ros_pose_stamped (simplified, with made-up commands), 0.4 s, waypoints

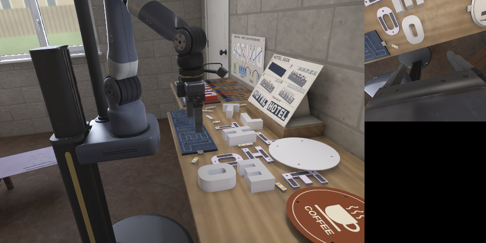R 281 -265 267, 0 0 -100, 2 -100 0, 110. Base. Camera 172 -925 540, 10 92 -38, 99 -14 -7
pose: {position: {x: 0.2811, y: -0.2651, z: 0.2671}, orientation: {x: 1.000, y: 0.011, z: 0.000, w: 0.000}}
gripper: {position: 0.1100}
base: {forward: 0.0000, left: 0.0000, turn_left: 0.000}

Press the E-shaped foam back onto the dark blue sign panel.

pose: {position: {x: 0.3459, y: -0.2396, z: 0.2319}, orientation: {x: 0.985, y: 0.173, z: -0.001, w: 0.000}}
gripper: {position: 0.0522}
base: {forward: 0.0000, left: -0.0001, turn_left: 0.000}
